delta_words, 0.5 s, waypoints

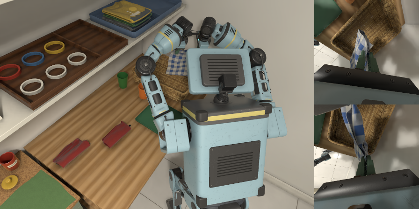R 302 731 1116, -2 96 29, -9 -30 95, 4. L 169 730 1105, -3 95 30, -9 -30 95, 10. Base. Camera 1867, 5 74 67, 100 -7 0

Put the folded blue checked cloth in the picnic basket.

R left 18 down 17 away 44 tipaway 14 cw 10 tipleft 1 close 4 L left 18 down 18 away 69 tipaway 14 cw 10 close 5 B500500500
